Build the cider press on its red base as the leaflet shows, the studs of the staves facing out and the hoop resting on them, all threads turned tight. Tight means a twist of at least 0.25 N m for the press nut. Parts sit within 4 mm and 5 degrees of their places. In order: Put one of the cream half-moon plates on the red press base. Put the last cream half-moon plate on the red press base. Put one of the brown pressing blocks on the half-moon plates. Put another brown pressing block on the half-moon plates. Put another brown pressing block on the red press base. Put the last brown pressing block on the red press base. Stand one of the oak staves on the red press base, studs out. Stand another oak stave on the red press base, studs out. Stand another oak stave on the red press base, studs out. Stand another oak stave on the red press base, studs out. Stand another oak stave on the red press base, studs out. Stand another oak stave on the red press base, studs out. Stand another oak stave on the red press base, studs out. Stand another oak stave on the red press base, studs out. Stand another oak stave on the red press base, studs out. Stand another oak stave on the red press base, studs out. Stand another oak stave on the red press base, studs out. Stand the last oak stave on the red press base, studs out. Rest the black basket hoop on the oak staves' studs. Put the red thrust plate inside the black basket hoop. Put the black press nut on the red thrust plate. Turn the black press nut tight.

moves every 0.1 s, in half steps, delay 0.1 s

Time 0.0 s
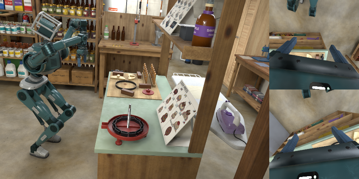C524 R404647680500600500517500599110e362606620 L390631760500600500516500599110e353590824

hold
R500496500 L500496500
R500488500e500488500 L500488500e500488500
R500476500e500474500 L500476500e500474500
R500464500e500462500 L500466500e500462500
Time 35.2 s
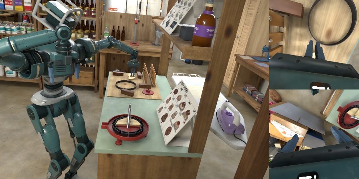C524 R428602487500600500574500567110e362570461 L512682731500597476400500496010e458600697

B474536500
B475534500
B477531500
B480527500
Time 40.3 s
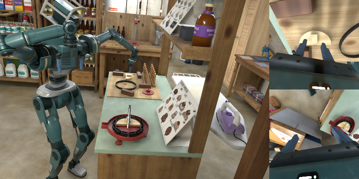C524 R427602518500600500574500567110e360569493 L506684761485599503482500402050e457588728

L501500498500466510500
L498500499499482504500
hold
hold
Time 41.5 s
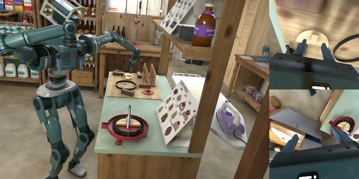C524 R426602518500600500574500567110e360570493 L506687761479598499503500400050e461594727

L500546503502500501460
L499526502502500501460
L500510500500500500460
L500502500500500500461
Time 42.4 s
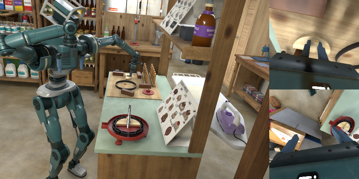C524 R427602518500600500574500567110e360570493 L506695761479598499504500400023e465600725

L499412484500504500500e461440516
L498396463498510499500
L499406434498520499500
L499432409499530502500
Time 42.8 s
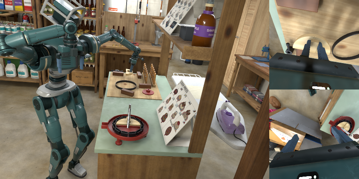C524 R427602518500600500574501567110e360569493 L506678757480598500500500400023e457588728

L498464386500536503500
L498486376499538502500
L499498372499538502500e497490498
L499502372499540502500e506504499
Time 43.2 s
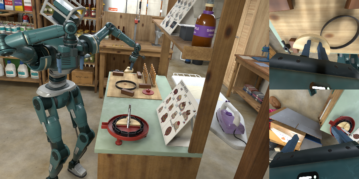C524 R427602518500600500574501567110e360569493 L506669735480598506476501403023e451577728

L499504372499540502500
L498502373499540502500
L499502372499540502500
L498502373499540502500
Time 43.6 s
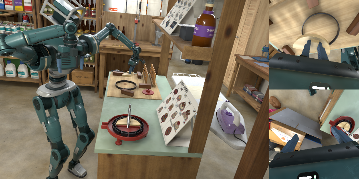C524 R427602518500600500574500567110e360569493 L506669708483598512448501415023e454579727

L498502373499540502500
L498502373499540502500
L498502373499540502500
L499502374499540502500
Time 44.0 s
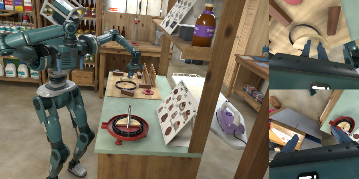C524 R427602518500600500574500567110e360569493 L506669681486598516425501434023e464593725

L501502373498540499500e567628435
L501502373500540500500e568610413
L499500372500540500500e567576401
L499502372499540502500e565540397
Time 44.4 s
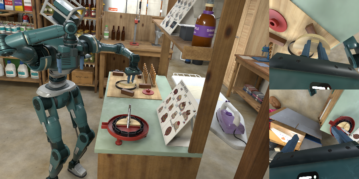C524 R427602518500600500574500567110e360570493 L506669654492598519409501459023e479619712

L499502374499540502500e561508399
L499502382499536502500e555488401
L499500404498530499500e540480420
L499500434498520499500e525482444
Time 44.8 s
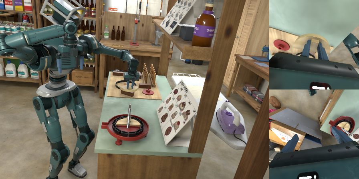C524 R427602518500600500574501567110e360569493 L507669627497598522401500487023e492623689

L500500467e512490471
L500500490499502502500
hold
hold
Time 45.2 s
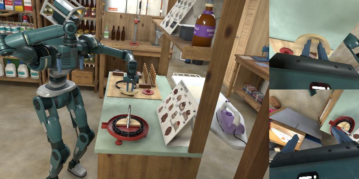C524 R427602518500600500574500567110e360569493 L507669618499598521400500496023e496620682

hold
B502497500
B504493500
B508488500
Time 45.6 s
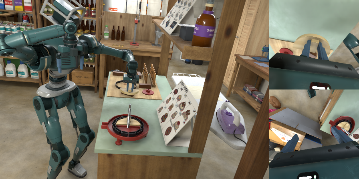C524 R427601517500600500574501567110e360570493 L507669618499598521400500496023e496620681

B511483500
B513479500
B515475500
B518472500
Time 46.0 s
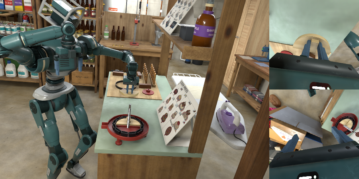C524 R426602508500600500574500567110e360570485 L507669609499598521400500496023e495620674

B520469500
B522466500
B523464501
L500498500 B524462501
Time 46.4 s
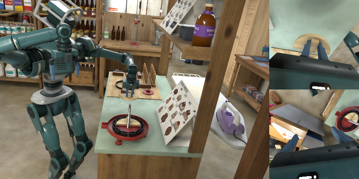C524 R426602492500600500574500567110e360570470 L506669592499598521400500496023e495620658

B524462500
B524462500
B523463500
B522464500
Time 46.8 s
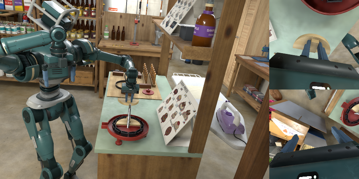C524 R426602472500600500574500567110e360570450 L506669573499598521400500496023e495620639

B522466500
B520469500
B518472500
B516475500
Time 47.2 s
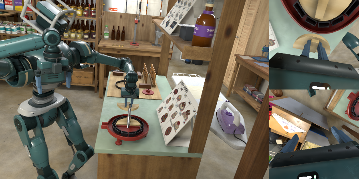C524 R426602455500600500574500567110e359570433 L506669556499598521400500496023e495620622

B513479500
B510483500
B508488500
B505493501
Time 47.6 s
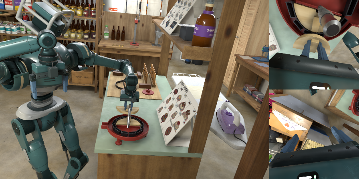C524 R426602446500600500574500567110e359570422 L506669546499598521400500496023e495620611

hold
hold
hold
hold
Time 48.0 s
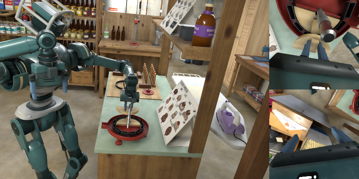C524 R426602445500600500574500567110e360570420 L506669545499598521400500495023e495620609

hold
L500472500e506476499
L500440500e510450500
L500406500e512422501
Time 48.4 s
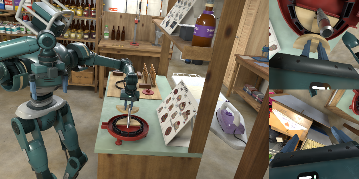C524 R426602445500600500574500567110e359570420 L506665545499598521400500496023e495619609

L498390496e511408496
Re502500501 L499396484e509412484
L500416467e507424468
L502448434499500502500e509434439
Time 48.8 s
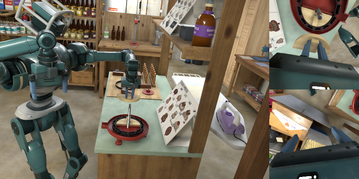C524 R426602445500600500574500567110e360569420 L506644543499598521400500496023e497601608

L503476402e509440409
L507494380e504454388
L510502377e499478379
L509518389e493500390
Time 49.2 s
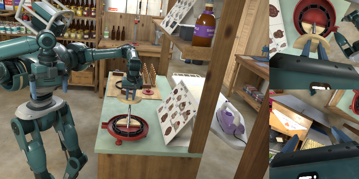C524 R426602444500600500574500567110e359569420 L507639522498598521400499495023e499589590

L507538410498502499500
L506572442
L503602472
L502620491
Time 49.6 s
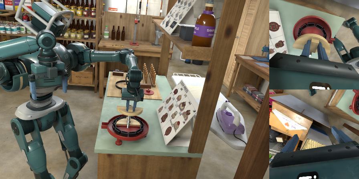C524 R426602444500600500574500567110e360570420 L509650506499598521400500496023e498591570

L500620500500500500500
L499596502
L499566502
L500532500
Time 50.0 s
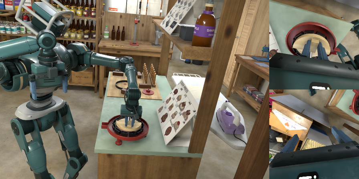C524 R426602444500600500574500567110e360570420 L509672505499598521400500496023e498603568

L500510500
hold
hold
L498500513501500498500
L498500526
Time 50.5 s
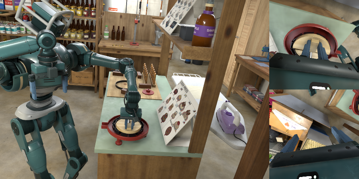C524 R426602444500600500574500567110e359570420 L509675505499598521400500496023e498605567

L499500532501500498500
L500498527501500498500
L498498516
hold
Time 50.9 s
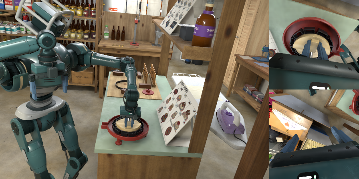C524 R426602445500600500574500567110e359570420 L508675511500598521400501496023e499605573

L500500500
hold
L500500500
L502502504501500498500
L502504507
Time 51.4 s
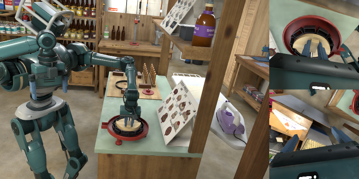C524 R426602444500600500574500567110e359570420 L508675512501598522400501496023e499604573

L502506507
L500508503
L500510500
L500510497
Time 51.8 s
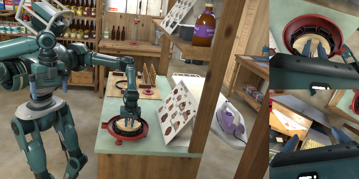C524 R426602444500600500574500567110e359570420 L509676513501598522400502496023e499605574

L500510497
L500510500
L500510500
L500510500
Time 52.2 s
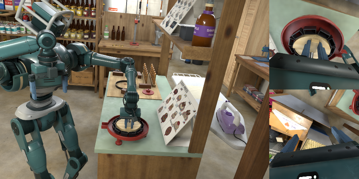C524 R426602444500600500574500567110e359570420 L509679513501598522400502496023e499606573

L500510500
L499510502
L499510502
L500510503
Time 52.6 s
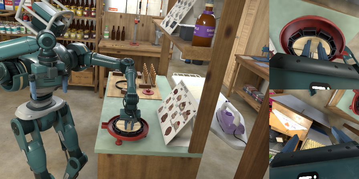C524 R426602444500600500574500567110e360570420 L509681513501598522400502496023e499607573

hold
L500504500
hold
hold
L500500500
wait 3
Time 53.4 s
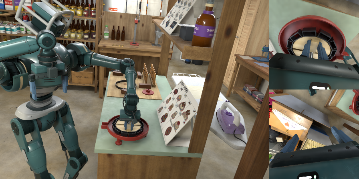C524 R426602444500600500574500567110e359570420 L509682513501598522400502496023e499608573

L500500500500500500510
L500500500500500500508
hold
hold
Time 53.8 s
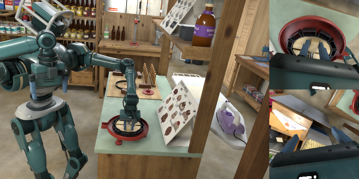C524 R426602444500600500574500567110e359570420 L509682513501598522400502496031e499608573

L500492500
L500468500
L503446500500500500504
L506430495500498500500
L516436489500494500522
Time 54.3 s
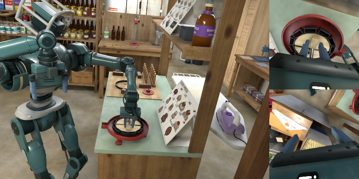C524 R426602444500600500574500567110e360570420 L509676513501598522400502496035e499605574

L536460479503486500500
L552484484504478501518
L562496511506472502500
L562500547506466502500
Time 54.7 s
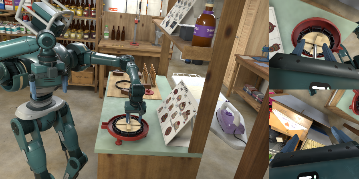C524 R426602444500600500574500567110e359570420 L516666510499597523401502487062e498601570

L557500583506462502500
L542500607508458503500
L515498619508458503500
L490498623508458503500
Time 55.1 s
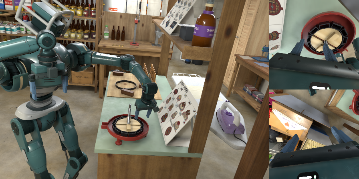C524 R426602444500600500574500567110e359570420 L527666525490596526408501460062e500602578

L470498623506458505500
L460498620507458508500
L455498616507458508500e473496615
L455502616507458508500e464496611
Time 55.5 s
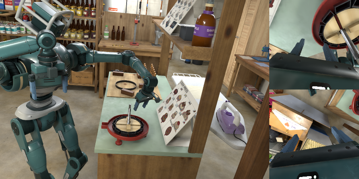C524 R426602445500600500574500567110e359570420 L522666551479594526425501434062e498602603

L457512610504460508500e459504604
L463532595502466507500e461512586
L474558568504476505500
L484572541502486504500
